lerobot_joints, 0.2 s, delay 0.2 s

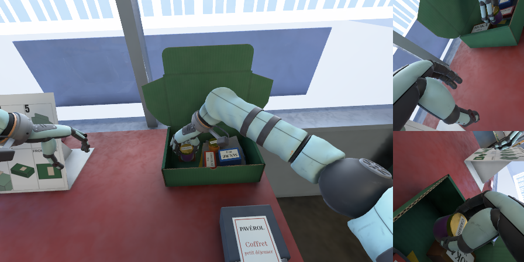R joints 95 18 -56 56 115 -78 -30, 600 113 887, 18 3 -98, -17 98 0, 33, tips 13 14 104, 18 61 105, 3 59 105. L joints 92 115 -76 121 117 -55 23, 475 372 967, 0 0 -100, -94 35 0, 53, tips 13 -7 104, 18 -72 105, 3 -72 105. Torso joints 154. Base. Head 8 24. Camera 217 15 1277, 78 13 -62, 13 -99 -3
{"right_j1.pos": 94.5, "right_j2.pos": 17.9, "right_j3.pos": -55.9, "right_j4.pos": 56.4, "right_j5.pos": 115.3, "right_j6.pos": -77.8, "right_j7.pos": -30.4, "right_grip.pos": 41, "right_thumb_x.pos": 13.4, "right_thumb_y.pos": 14.0, "right_thumb_z.pos": 104.5, "right_index_x.pos": 18.1, "right_index_y.pos": 60.7, "right_index_z.pos": 105.3, "right_middle_x.pos": 2.9, "right_middle_y.pos": 58.9, "right_middle_z.pos": 105.2, "left_j1.pos": 91.9, "left_j2.pos": 114.9, "left_j3.pos": -75.7, "left_j4.pos": 120.8, "left_j5.pos": 116.7, "left_j6.pos": -54.8, "left_j7.pos": 23.2, "left_grip.pos": 65, "left_thumb_x.pos": 12.7, "left_thumb_y.pos": -6.7, "left_thumb_z.pos": 104.5, "left_index_x.pos": 17.8, "left_index_y.pos": -72.0, "left_index_z.pos": 105.4, "left_middle_x.pos": 3.1, "left_middle_y.pos": -71.9, "left_middle_z.pos": 105.3, "t1.pos": 154.1, "forward.pos": 0.0, "left.pos": 0.0, "turn_left.pos": 0.0, "pan.pos": 8.0, "tilt.pos": 24.0}

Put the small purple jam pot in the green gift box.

{"right_j1.pos": 91.5, "right_j2.pos": 16.5, "right_j3.pos": -56.2, "right_j4.pos": 55.1, "right_j5.pos": 112.6, "right_j6.pos": -75.1, "right_j7.pos": -33.4, "right_grip.pos": 23, "right_thumb_x.pos": 13.4, "right_thumb_y.pos": 24.8, "right_thumb_z.pos": 102.7, "right_index_x.pos": 17.9, "right_index_y.pos": 54.7, "right_index_z.pos": 104.3, "right_middle_x.pos": 3.2, "right_middle_y.pos": 54.1, "right_middle_z.pos": 103.6, "left_j1.pos": 91.9, "left_j2.pos": 114.9, "left_j3.pos": -75.8, "left_j4.pos": 120.8, "left_j5.pos": 116.7, "left_j6.pos": -54.8, "left_j7.pos": 23.2, "left_grip.pos": 65, "left_thumb_x.pos": 12.9, "left_thumb_y.pos": -6.9, "left_thumb_z.pos": 104.4, "left_index_x.pos": 17.9, "left_index_y.pos": -71.5, "left_index_z.pos": 105.2, "left_middle_x.pos": 3.2, "left_middle_y.pos": -72.2, "left_middle_z.pos": 105.4, "t1.pos": 154.1, "forward.pos": 0.1, "left.pos": -0.2, "turn_left.pos": 0.0, "pan.pos": 7.9, "tilt.pos": 24.1}
